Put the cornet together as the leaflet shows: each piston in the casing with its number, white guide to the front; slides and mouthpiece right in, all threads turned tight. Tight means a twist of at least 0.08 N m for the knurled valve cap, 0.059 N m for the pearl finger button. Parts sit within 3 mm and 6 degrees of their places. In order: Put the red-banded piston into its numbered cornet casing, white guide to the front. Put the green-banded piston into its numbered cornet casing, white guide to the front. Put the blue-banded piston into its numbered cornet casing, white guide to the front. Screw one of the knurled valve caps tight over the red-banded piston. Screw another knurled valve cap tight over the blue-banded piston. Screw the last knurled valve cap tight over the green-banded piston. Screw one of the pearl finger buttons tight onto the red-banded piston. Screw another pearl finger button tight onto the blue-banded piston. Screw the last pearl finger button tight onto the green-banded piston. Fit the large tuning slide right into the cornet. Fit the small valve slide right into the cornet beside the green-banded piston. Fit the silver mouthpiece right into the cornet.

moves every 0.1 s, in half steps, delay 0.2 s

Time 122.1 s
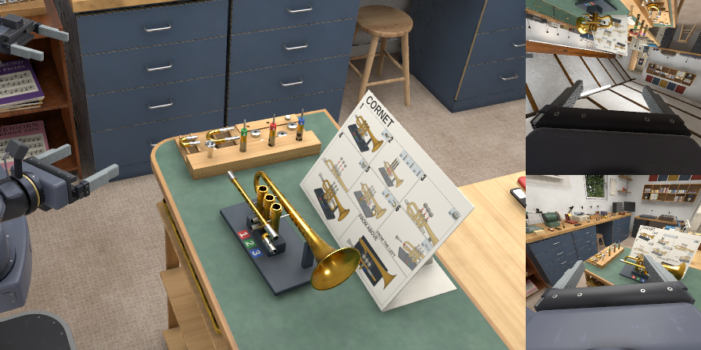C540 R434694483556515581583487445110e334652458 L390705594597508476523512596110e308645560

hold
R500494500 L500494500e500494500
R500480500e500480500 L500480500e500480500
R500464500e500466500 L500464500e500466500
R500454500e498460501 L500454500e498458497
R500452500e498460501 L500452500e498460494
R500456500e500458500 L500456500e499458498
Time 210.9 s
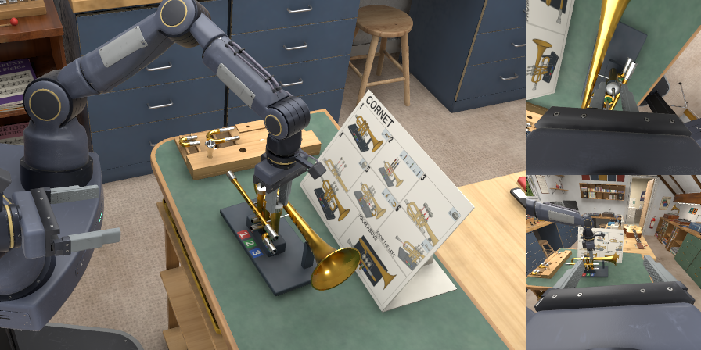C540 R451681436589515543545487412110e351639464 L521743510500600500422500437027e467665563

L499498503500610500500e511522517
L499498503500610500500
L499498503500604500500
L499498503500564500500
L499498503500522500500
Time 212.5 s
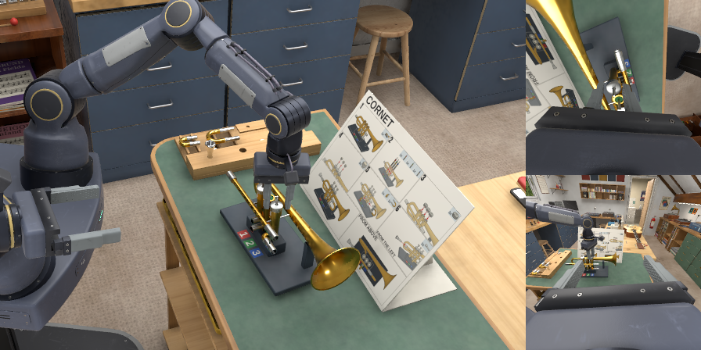C540 R451681436589515543545487412110e352639464 L521743511500600500401500484034e469668566

L498500501500408500500
L498498501500408500500
L497496499500406500500
L498498501500406500500
L498498501500414500483e495490489
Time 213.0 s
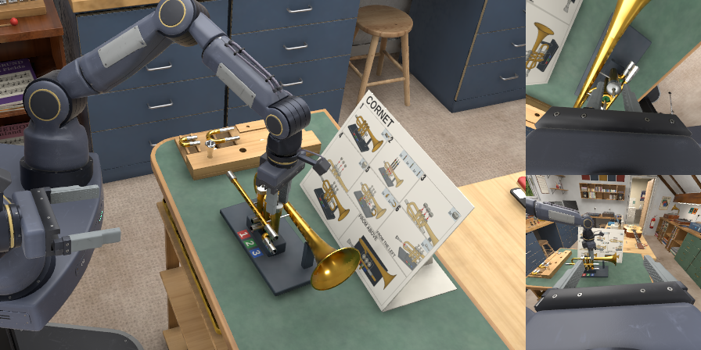C540 R451681436589515543545487412110e351640464 L522743510500600500449500414034e466664563

L498498501500448500500
L497500502500492500500
L496500500500546500500
L497498499500588500500
L497498502500608500500
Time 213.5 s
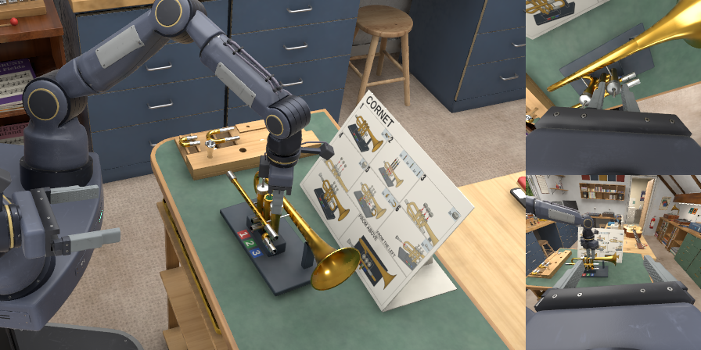C540 R451681436589515543545487412110e352639464 L521743510500600500491500400027e465662560

L497498502500612500500e513520520
L498498501500610500500
L499498503500608500500
L499498503500612500500
L499498503500610500500
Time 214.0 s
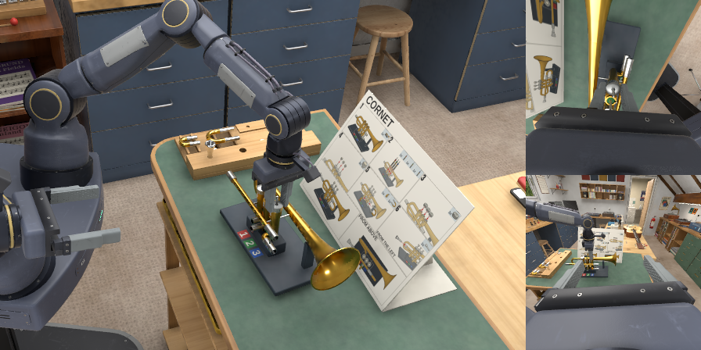C540 R451681436589515543545487412110e352639464 L521743510500600500411499455027e468666564

L499498503500610500500e510522515
L499498503499602498510
L499498503499564498508
L499498503500518500500
L499498503500468500500
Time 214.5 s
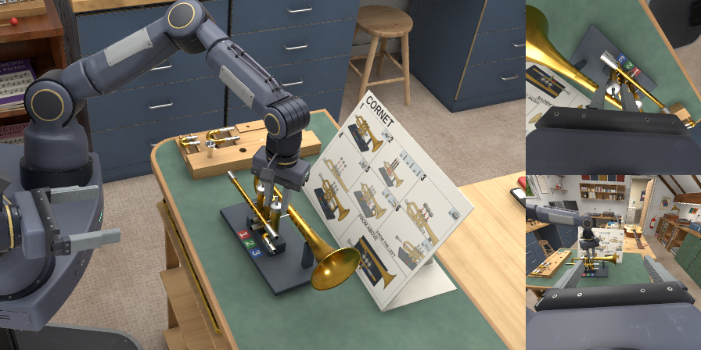C540 R451681436589515543545487412110e352639464 L521743510500600499413500549027e470671568

L498500501500428500500
L497498499502410499500e495488492
L497498499500406500500
L498498501500408500500
L498498501500408500500
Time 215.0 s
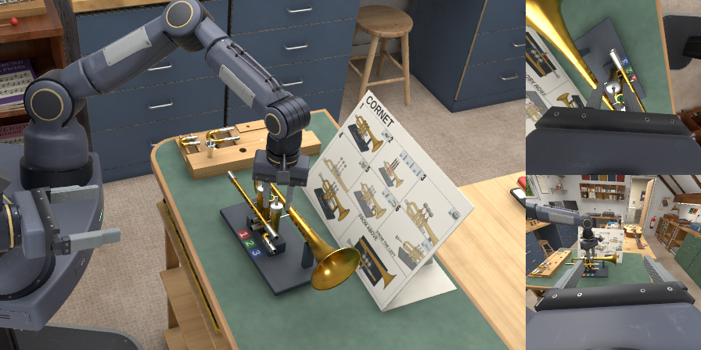C540 R451681436589515543545487412110e352639464 L521743510500600500400500501035e469669567

L497498499500406500500
L497500499500408500500
L498498501500408500500e493490488
L498498501500410500500
L498498501500406500500
